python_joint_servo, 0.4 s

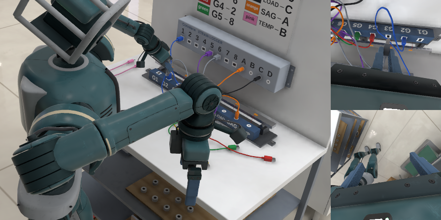R joints 7 122 20 109 -49 102 -153, 312 -366 412, 0 0 -100, 0 -100 0, 110. L joints 61 114 -81 122 57 -44 60, 344 557 150, 51 31 -80, -52 86 0, 13. Torso joints 486. Base. Camera 171 -1109 1090, 9 82 -56, 100 -5 8
right.servo_j([0.127, 2.137, 0.350, 1.907, -0.862, 1.780, -2.662])
right.gripper.move(0.110)
left.servo_j([1.061, 1.982, -1.415, 2.135, 0.987, -0.776, 1.049])
left.gripper.move(0.013)
torso.move(0.486)
base.move(0.000, 0.000, 0.000)

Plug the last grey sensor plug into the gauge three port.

left.servo_j([1.158, 1.821, -1.659, 2.076, 0.281, -0.846, 1.700])
left.gripper.move(0.000)
